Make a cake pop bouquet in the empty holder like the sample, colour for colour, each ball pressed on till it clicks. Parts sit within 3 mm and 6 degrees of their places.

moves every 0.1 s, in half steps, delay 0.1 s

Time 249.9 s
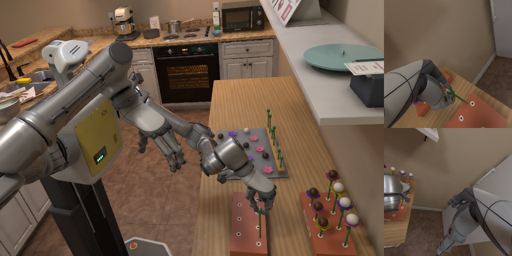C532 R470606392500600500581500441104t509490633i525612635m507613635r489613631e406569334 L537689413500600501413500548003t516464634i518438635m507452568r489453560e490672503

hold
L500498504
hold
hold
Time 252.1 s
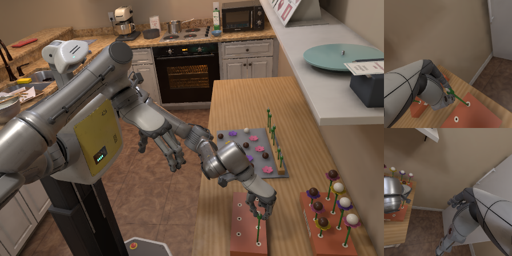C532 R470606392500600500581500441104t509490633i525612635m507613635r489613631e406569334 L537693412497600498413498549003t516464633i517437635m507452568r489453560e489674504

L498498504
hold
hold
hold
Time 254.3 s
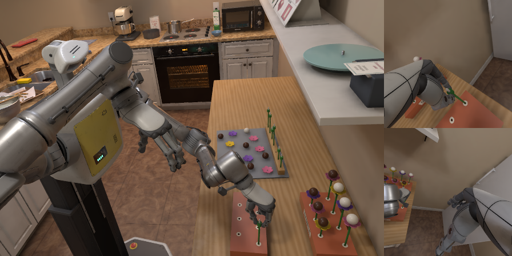C532 R470606393500600500581500441104t509490633i525612635m507613635r489613631e406569334 L537702412498600496413500549003t516464633i518437635m507452568r489453560e486678506

Lt504486496
Lt503489497i501512496
L500496504t501496499i500504499
Lt500500499i500499500
Lt500501500
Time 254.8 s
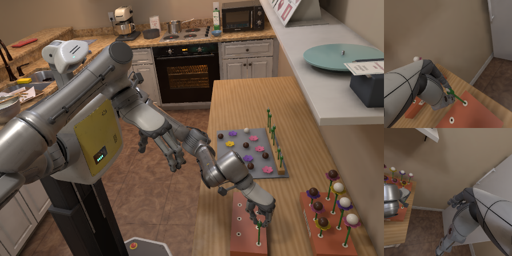C532 R470606393500600500581500441104t509490633i525612635m507613635r489613631e406569334 L537702412498600496413500549004t516464634i517437636m507452568r489453560e486678506

L498494502i501499500
L498478502t500501500i500499500
L498462504t500502500i500497500
L499452506t499507500i499492500m500501503r500501503
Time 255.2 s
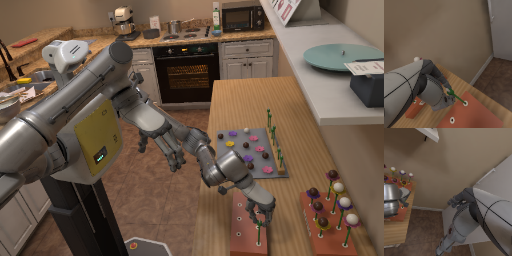C532 R470606393500600500581500441104t509490633i525612635m507613635r489613631e406569334 L537699412498600496413500549007t516466634i518435636m507452568r489453560e487677505

L501450510500498500500t498510501i499489500m500500505r500501506e518476498
L509460531500496500500t498512501i499488500m500501508r500501506e517482516
L517472556500494500500i499491500r500501506e513494533
L525484580500490500500m500499504r500502505e510504551
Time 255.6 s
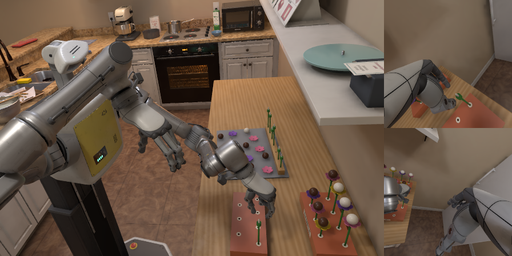C532 R470606392500600500581500441104t509490633i525612635m507613635r489613631e406569334 L538691415499600496412501548021t514476634i517424636m507452573r489455566e489674507

L530492595502490500500t500501500m500500504e507506563
L531498601502490500500r500501502e502506568
L533500605502488500500m500500502e500506570
L533502605502488500500m500500501
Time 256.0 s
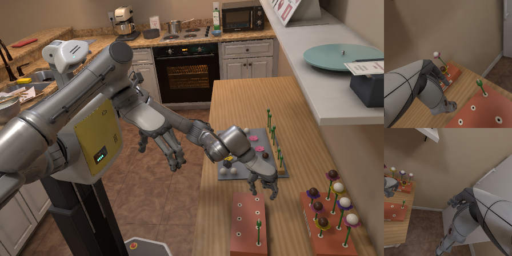C532 R470606393500600500581500441104t509490633i525612635m507613635r489613631e406569334 L545689436499600497408501540028t514480634i516419636m507453579r489457571e490676524

L535502607502488500500
L535502607500488500500
L535502607500486500500
L535502609502486500500
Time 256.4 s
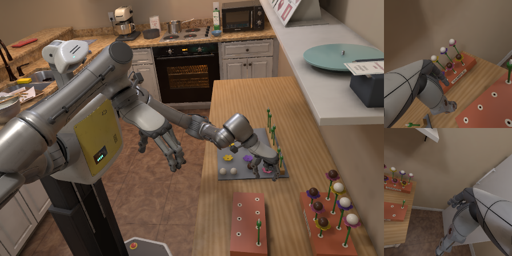C532 R470606393500600500581500441104t509490633i525612635m507613635r489613631e406569334 L553690459499600497405500531028t514480634i516419636m507453580r489457571e487678540

L535502609502486500500
L535502607502484500500e490490563
L535502607502484500500
L535500607502486500500
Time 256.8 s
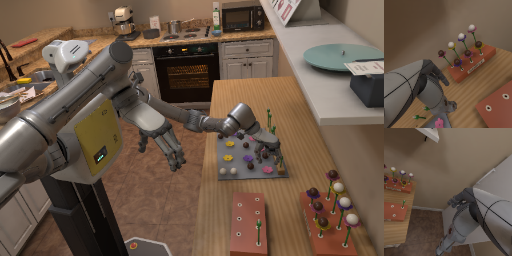C532 R470606393500600500581500441104t509490633i525612635m507613635r489613631e406569334 L560690483499600498402500521028t514480634i516419636m507453580r489457571e484676554

L533502607502486500500
L533502607502486498500
L533500605502486498500
L533502605502486500500
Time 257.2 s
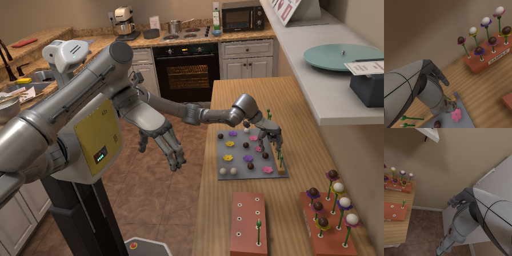C532 R470606393500600500581500441104t509490633i525612635m507613635r489613631e406569334 L568691506500600498401500511028t514480634i516419636m507453580r489457571e481674566

L535502605502486500500
L535502607502486498500
L533500605502488498500e491476539
L533502605502490498500
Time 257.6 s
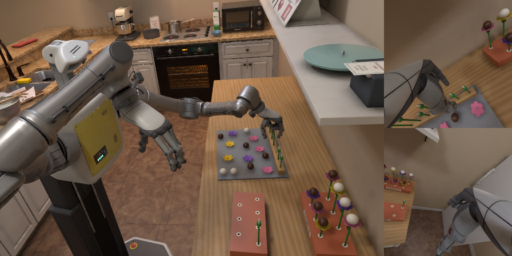C532 R470606393500600500581500441104t509490633i525612635m507613635r489613631e406569334 L574692526500600499400500502028t514480634i516419636m507453580r489457571e479671572

L533500605500490498500
L531500601500490500500
L530500595502490500500
L524500572502494498500
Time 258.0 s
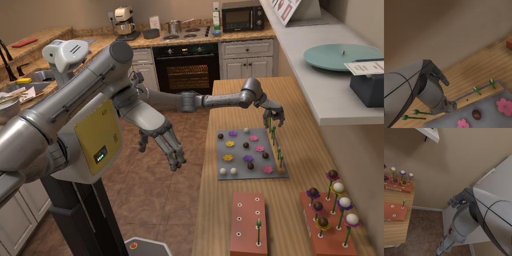C532 R470606393500600500581500441104t509490633i525612635m507613635r489613631e406569334 L583693552499600499400499493028t514480634i516419636m507453580r489457571e477665580

L514498549502496498500
L504496524
L499496506
L498498498500500498500
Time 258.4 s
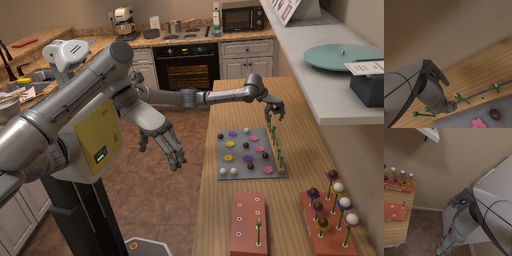C532 R470606393500600500581500441104t509490633i525612635m507613635r489613631e406569334 L586693561499600500400499491028t514480634i516419636m507453580r489457571e477663581

hold
hold
L496496498
hold
L496504498t501495500i500504500
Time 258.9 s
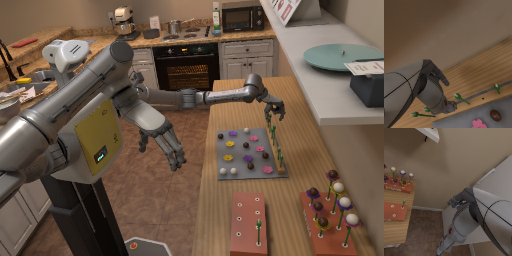C532 R470606393500600500581500441104t509490633i525612635m507613635r489613631e406569334 L586693561500600500400500491028t514480634i516419636m507453580r489457571e477664581

L496518496t501494500i500506500
L497528494t501494500i500506500
L496532496t501495500i500506500
L498532498t501495500i500506500
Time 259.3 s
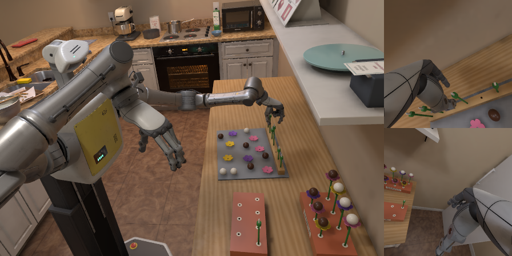C532 R470606393500600500581500441104t509490633i525612635m507613635r489613631e406569334 L586699560500600500400500491018t515473635i516425636m507453580r489457571e476666580

L496530500t501495500i500506500
L496520500t501495500i500506500
Lt501495500i501506500
L498498498t501495500i501506500
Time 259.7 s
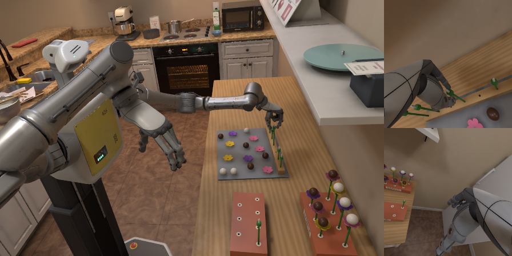C532 R470606393500600500581500441104t509490633i525612635m507613635r489613631e406569334 L585704560500600500400500491008t516467635i517433636m507453580r489457571e475668579

Lt501495500i501506500
Lt501495500i501506500
Lt501494498i501507498
Lt501488496i502513495m500500497r500500497
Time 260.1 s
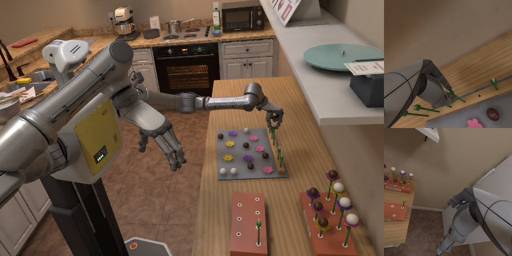C532 R470606393500600500581500441104t509490633i525612635m507613635r489613631e406569334 L586703560500600500400500491004t516465635i517436637m507453580r489457571e475668579

Lt502482493i503517492
Lt502482494m500500496r500500497
Lt502481494i502517494m500500497r500500497
Lt502482494i502518494m500500497r500500497
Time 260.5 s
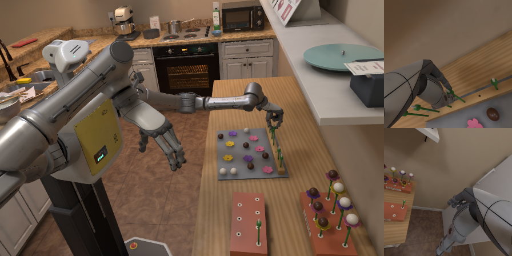C532 R470606393500600500581500441104t509490633i525612635m507613635r489613631e406569334 L586704560500600500400500491002t516463634i518437635m507453575r489457567e475668579

Lt502482494m500500497r500500497
Lt502483494m500500497r500499497
Lt502482494m500500497r500499497
Lt502482494i502518493m500500497r500499497
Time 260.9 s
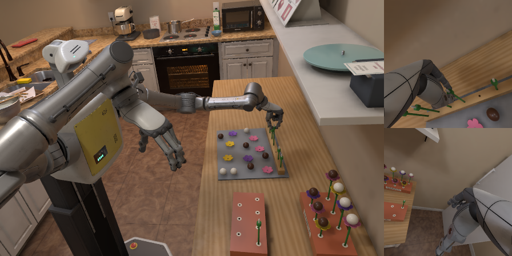C532 R470606393500600500581500441104t509490633i525612635m507613635r489613631e406569334 L586704560500600500400500491002t516463634i518437636m507452572r489456563e475668579

Lt502482494m500500497r500499498
Lt502482494m500499497
L496496498t502482494r500499499
L496496496t502482494r499499499
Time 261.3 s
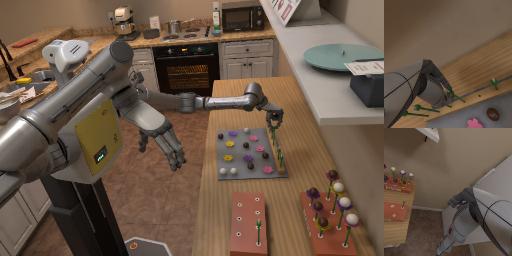C532 R470606393500600500581500441104t509490633i525612635m507613635r489613631e406569334 L585703560500600500400500491003t516463634i518437636m507452568r489455561e475668579

Lt502482494
Lt502482494
hold
L496494500
L496482500
L496468500
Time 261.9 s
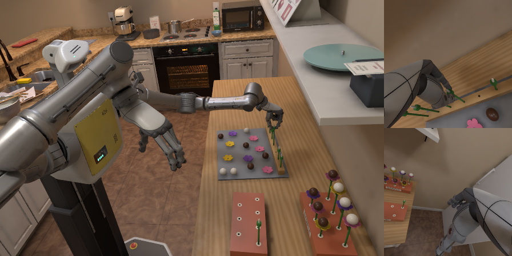C532 R470606393500600500581500441104t509490633i525612635m507613635r489613631e406569334 L585703560500600500400500491003t516463634i518437636m507451568r488454560e475668579

L498458498
L496456498
L493458489
L490464477500502500500
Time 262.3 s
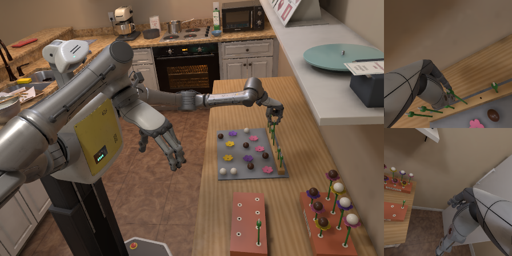C532 R470606393500600500581500441104t509490633i525612635m507613635r489613631e406569334 L585695560500600500400500491003t516463634i518437636m507451568r488454560e477665581

L484470458500506500500
L475476440500508502500
L469484423500510502500
L465488415500510500500e508510483
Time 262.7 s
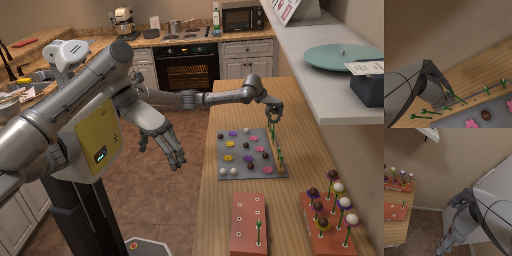C532 R470606393500600500581500441104t509490633i525612635m507613635r489613631e406569334 L582690551500600500400500494003t516463634i518437636m507451568r488454560e477665580

L464490409500512500500
L462492402500512500500
L463492400498514500500
L461494398498514502500
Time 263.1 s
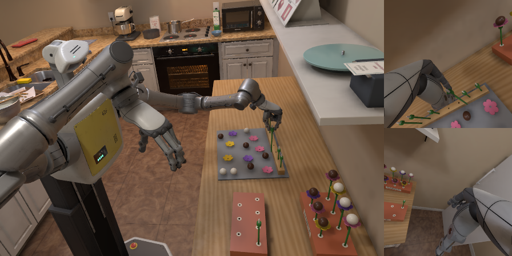C532 R470606393500600500581500441104t509490633i525612635m507613635r489613631e406569334 L574688529501600501400501504003t516463634i518437636m507451568r488454560e479669574

L461492400500514502500
L461494400500516500500
L461494400500516500500
L462492402500516500500
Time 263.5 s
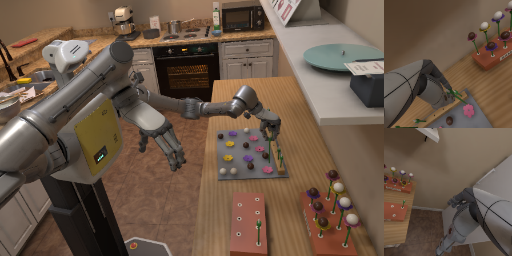C532 R470606393500600500581500441104t509490633i525612635m507613635r489613631e406569334 L567687507500600501401500515003t516463634i518437636m507451568r488454560e482672565

L463494400498516502500
L461494400498516502500
L461492400500516500500e521502448
L460492402500516500500
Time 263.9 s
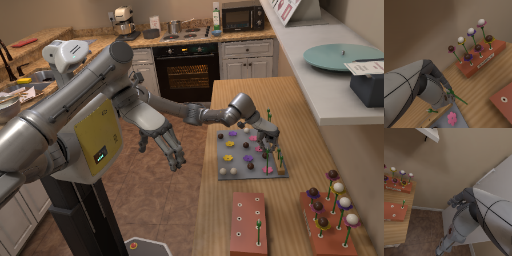C532 R470606393500600500581500441104t509490633i525612635m507613635r489613631e406569334 L559686486500600500404500526003t516463634i518437636m507451568r488454560e486674554

L462496402500516500500
L463496400498514500500
L461498400498514500500
L460502402500514500500
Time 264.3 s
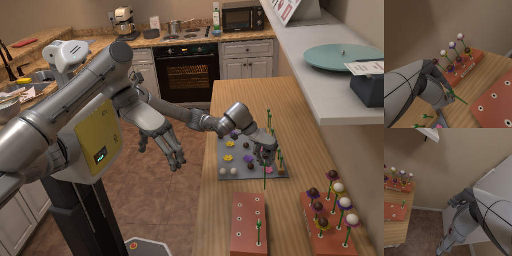C532 R470606393500600500581500441104t509490633i525612635m507613635r489613631e406569334 L552685464500600500407500537003t516463634i518437636m507451568r488454560e490675541

L460506402500512500500
L462508404498510502500
L464510409498510500500
L467510417498510500500e501496442
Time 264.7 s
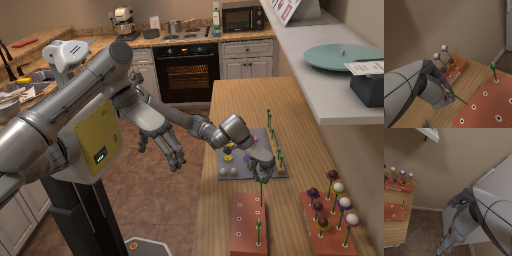C532 R470606393500600500581500441104t509490633i525612635m507613635r489613631e406569334 L544687442500600500411500545003t516463634i518437636m507451568r488454560e491675525

L474510435498508500500
L482506458
L490504481500502500500
hold
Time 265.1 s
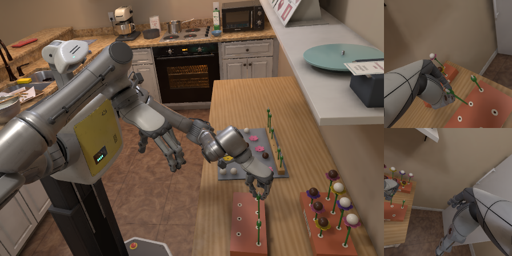C532 R470606392500600500581500441104t509490633i525612635m507613635r489613631e406569334 L539689429500600500413500549003t516463634i518437636m507451568r488454560e491675518

L498498502
L498498504498500500500
hold
L500504504498500502500
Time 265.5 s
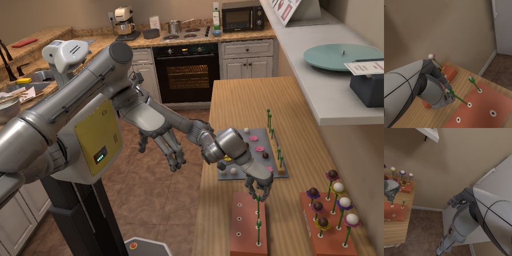C532 R470606393500600500581500441104t509490633i525612635m507613635r489613631e406569334 L539689429500600500413500549003t516463634i518437636m507451568r488454560e490675518

L502510504496500504500
L501512506496500504500
L503512506496500504500
hold
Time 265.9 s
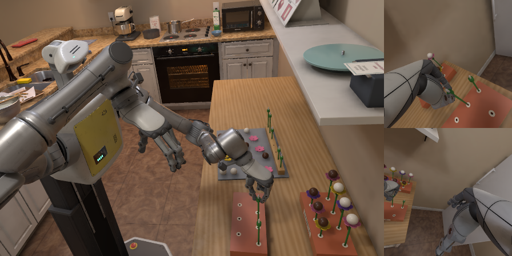C532 R470606393500600500581500441104t509490633i525612635m507613635r489613631e406569334 L540692429497600498413499549003t516463634i518437636m507451568r488454560e489677519

hold
L498498502
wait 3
L500498504
L499498506
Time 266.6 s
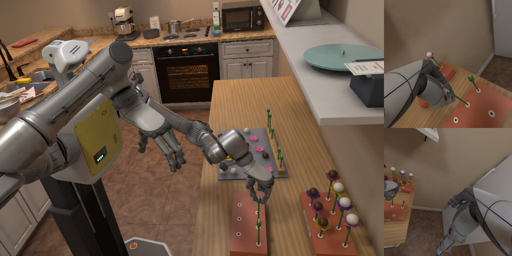C532 R470606393500600500581500441104t509490633i525612635m507613635r489613631e406569334 L540692430497600497413499549003t516463634i518437636m507451568r488454560e489677520

hold
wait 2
L498500502
L498502502
L498506502
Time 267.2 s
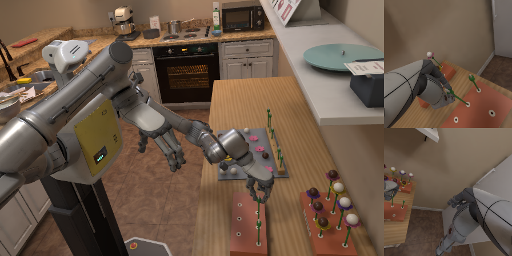C532 R470606393500600500581500441104t509490633i525612635m507613635r489613631e406569334 L540693430497600497413499549003t516463634i518437636m507451568r488454560e489677520

L498508502
hold
hold
hold
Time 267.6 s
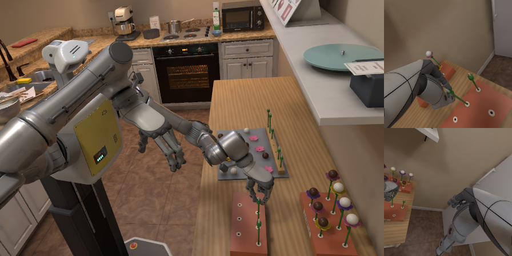C532 R470606393500600500581500441104t509490633i525612635m507613635r489613631e406569334 L540694430497600497413499549003t516463634i518437636m507451568r488454560e489678520

L498510502
L498520504
L498526504
L498526502
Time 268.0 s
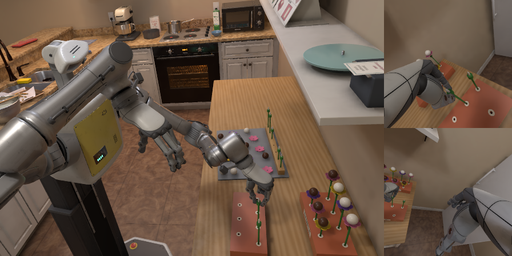C532 R470606393500600500581500441104t509490633i525612635m507613635r489613631e406569334 L540697430497600497413499549003t516463634i518437636m507451568r488454560e487679521

L498522502
L498516502
L500508502
hold
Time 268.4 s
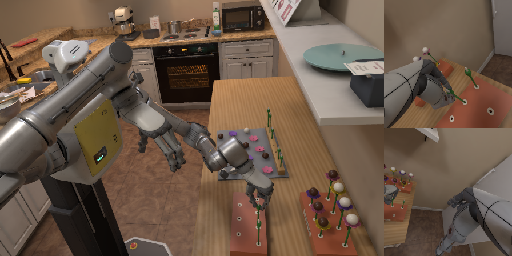C532 R470606393500600500581500441104t509490633i525612635m507613635r489613631e406569334 L540702430497600497413499549003t516463634i518437636m507451568r488454560e486681521

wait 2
Lt502491498i501509497
L498498502t500501500i500501500
Li500499500
L498496502
L498480504t500500499i500499500
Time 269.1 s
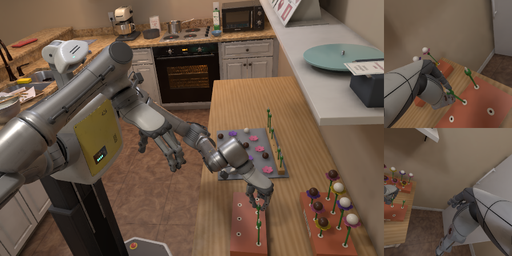C532 R470606393500600500581500441104t509490633i525612635m507613635r489613631e406569334 L540702430497600497413499549006t516465635i518436636m507451568r488454560e486681521

L500462504t500501500i500499500
L500452504t499504500i499495500m500500501r500500501
L499450508500498500500t499508500i499491499m500499504r500502505
L507460531500494500500t499510500i499489499m500500505r501501506
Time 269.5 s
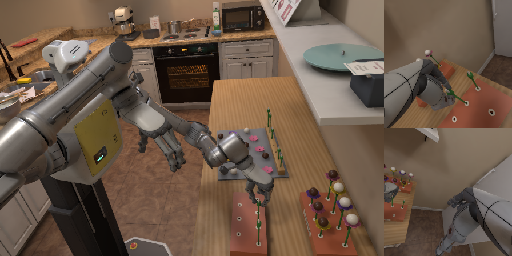C532 R470606393500600500581500441104t509490633i525612635m507613635r489613631e406569334 L540694430497600497413499549010t516468634i517432636m507451568r488454561e489678520

L515474558502492500500t498510500i499489500m500501506r501501506e511488537
L523486580502492500500t499507500i500492500r500501506
L528490595500490500500i500496500m500501507
L529496601500488500500r500501503
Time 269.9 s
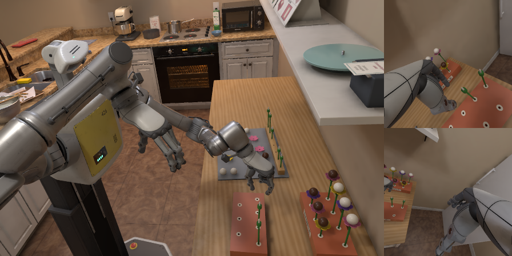C532 R470606392500600500581500441104t509490633i525612635m507613635r489613631e406569334 L543689441497600497411499545025t514478634i516421636m507452575r489456568e490676527

L529500605502488500500
L531502607502488500500
L531502607500486500500
L531502607500486498500
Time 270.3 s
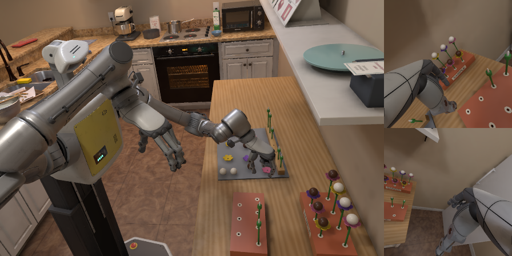C532 R470606393500600500581500441104t509490633i525612635m507613635r489613631e406569334 L550690466497600497406499535027t514480634i517419635m507453580r489457571e486678546

L531502609502486498500e486490569
L531502607502484500500
L531500607502484500500
L531500607502484500500
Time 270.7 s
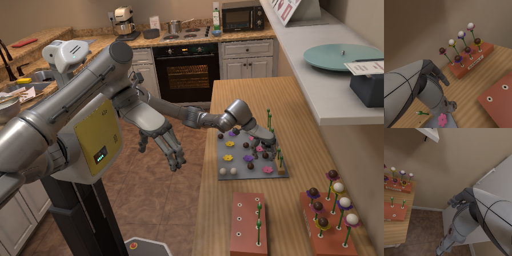C532 R470606393500600500581500441104t509490633i525612635m507613635r489613631e406569334 L557690489498600497403499525027t514480634i517419635m507453580r489457571e482676561

L531502607502484500500
L531502609502484498500
L531502607502484498500
L531502607502484498500
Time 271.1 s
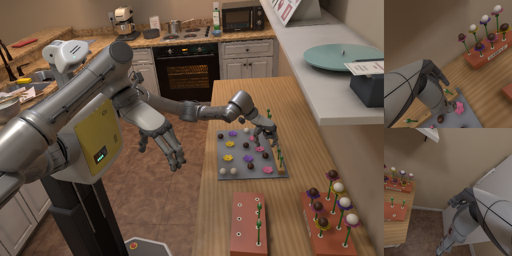C532 R470606393500600500581500441104t509490633i525612635m507613635r489613631e406569334 L563691510499600498401499515027t514480634i517419635m507453580r489457571e478674570

L531500605502484498500
L531502605502484498500
L531500607502484498500
L529500607502484500500
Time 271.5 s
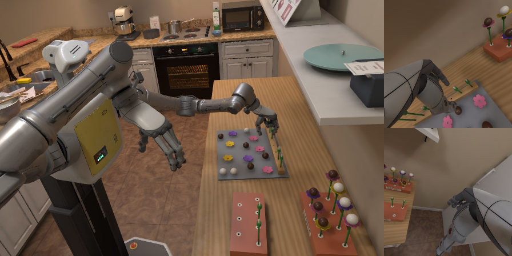C532 R470606393500600500581500441104t509490633i525612635m507613635r489613631e406569334 L570692533499600499400499503027t514480634i517419635m507453580r489457571e474671578

L529500607500484500500e494476528
L529502605500486498500e496476526
L531500605502488498500
L531500605502488498500
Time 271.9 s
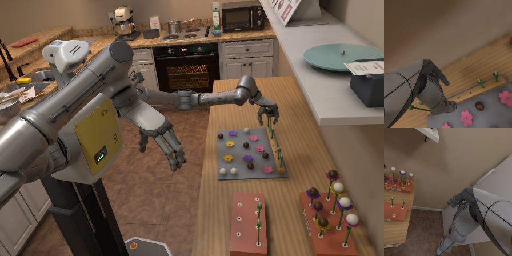C532 R470606393500600500581500441104t509490633i525612635m507613635r489613631e406569334 L578692559499600499400499490027t514480634i517419635m507453580r489457571e472665586

L529500603502488498500
L527500603502490498500
L526500593502492498500
L522498572502492498500
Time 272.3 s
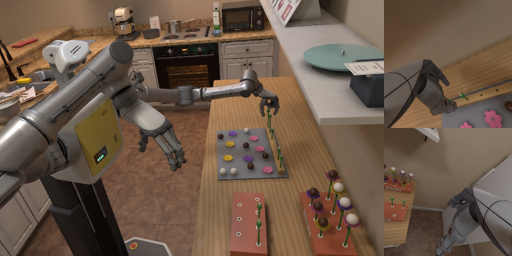C532 R470606393500600500581500441104t509490633i525612635m507613635r489613631e406569334 L584693582499600499401499483027t514480634i517419635m507453580r489457571e473660588

L514498549
L504496522502498498500
hold
L496498498
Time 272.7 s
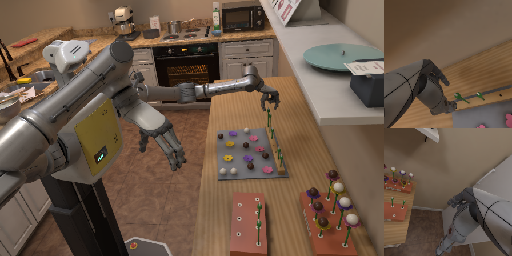C532 R470606393500600500581500441104t509490633i525612635m507613635r489613631e406569334 L587693591500600500402500480027t514480634i517419635m507453580r489457571e475658588

hold
L498500498t501498500i500501500
L498510496t501494500i500505500
L501522494
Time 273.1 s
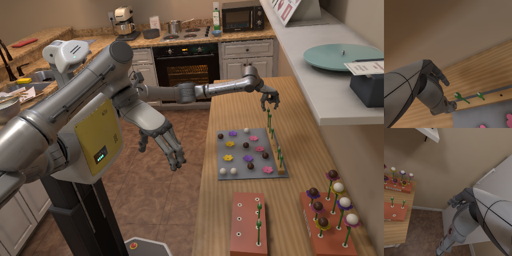C532 R470606393500600500581500441104t509490633i525612635m507613635r489613631e406569334 L587694591500600500402500480026t514479634i517420635m507453580r489457571e475658587

L499530494t501495500i500505500
L498532496t501496500i500505500
L496530498t501496500i500505500
L498524498t501496500i500505500
